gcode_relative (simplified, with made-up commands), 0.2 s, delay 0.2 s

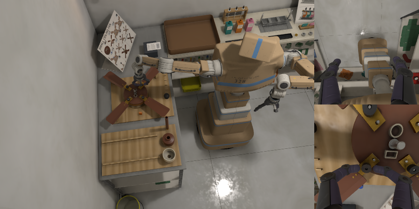R -71 -744 88, 0 0 -100, 1 -100 0, 28, tips 0 -23 130, 0 22 131. L 282 92 152, 0 0 -100, 0 -100 0, 126, tips 0 75 146, 0 -74 147. Base. Camera 970 -629 1754, -46 -1 -89, 11 99 -7

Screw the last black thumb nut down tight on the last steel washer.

T1 G91 G1 X-0.3 Y0.3 Z-0.4 A0.0 B0.1 C-1.9 S17.9
